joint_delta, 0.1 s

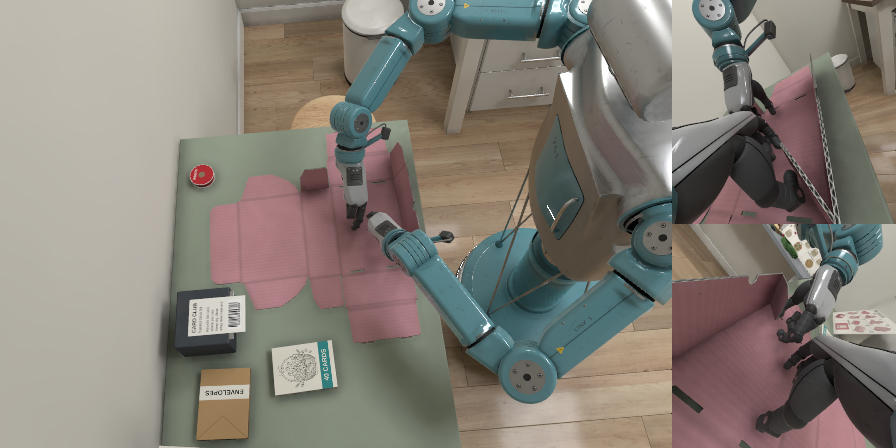R joints 96 23 -106 74 119 -42 -60, 566 -41 16, 15 1 -99, -4 100 0, 52, tips 15 1 124, 15 92 125, 6 44 72. L joints 62 33 -62 102 65 -60 0, 500 48 17, -4 -9 -99, -52 86 -6, 23, tips 16 -21 106, 17 -74 108, 6 -44 74. Torso joints 246. Base. Camera 603 563 1143, 0 -45 -89, -100 8 -4

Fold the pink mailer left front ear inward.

R482496501483502501482497t500503500i500498500m500500501 L511485496467569491407501t501500500i500500500m500500501 T499
